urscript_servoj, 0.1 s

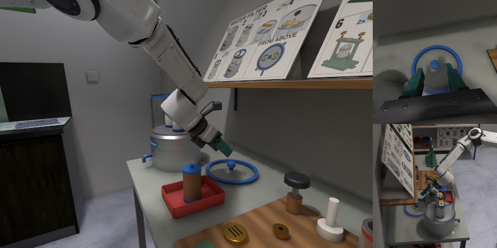R joints 58 84 -122 82 -147 27 75, 932 -194 101, 71 -5 -70, -8 -100 -1, 51. Torso joints 519. Camera 522 -630 321, 52 83 -22, 84 -53 -3
servoj([1.0145, 1.4633, -2.1300, 1.4368, -2.5653, 0.4628, 1.3092])
rq_move(115)
set_torso([0.519])

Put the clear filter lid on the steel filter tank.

servoj([1.0560, 1.3522, -2.0793, 1.3846, -2.6984, 0.3966, 1.2397])
